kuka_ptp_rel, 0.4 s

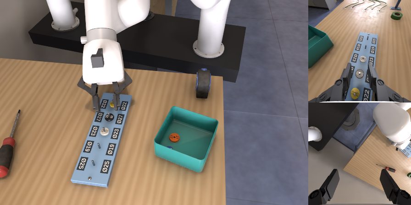R joints 40 -12 -3 95 1 96 -99, 382 -90 329, 0 3 -100, 70 72 2, 89. L joints -70 -56 100 135 29 8 44, 578 143 68, 75 32 -58, 39 -92 0, 38. Camera 954 403 565, -62 -22 -76, -31 95 -3

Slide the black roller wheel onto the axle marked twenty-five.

L: PTP_REL {A1 -1.57, A2 -0.77, A3 3.00, A4 0.35, A5 0.85, A6 -2.12, A7 1.02}
